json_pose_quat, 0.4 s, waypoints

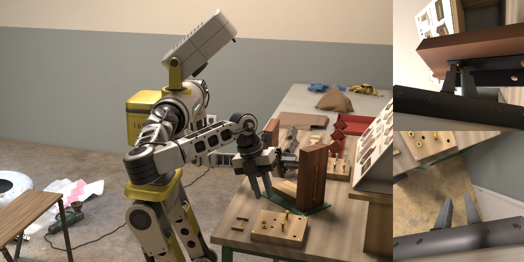R 385 -361 1053, 30 -1 -95, 93 -23 30, 24. L 483 44 983, 93 -31 18, 28 31 -91, 12. Base. Camera 477 -1584 1667, -21 92 -33, 97 22 0
{"right": {"position": [0.385, -0.361, 1.053], "rotation": [0.097, 0.776, 0.611, 0.119], "gripper": 0.024}, "left": {"position": [0.483, 0.044, 0.983], "rotation": [0.561, -0.266, 0.585, -0.523], "gripper": 0.012}, "base": [0.000, 0.000, 0.000]}

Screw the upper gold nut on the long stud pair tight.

{"right": {"rotation": [0.094, 0.777, 0.611, 0.121]}, "left": {"position": [0.482, 0.042, 0.985], "rotation": [0.500, -0.344, 0.577, -0.546], "gripper": 0.027}}
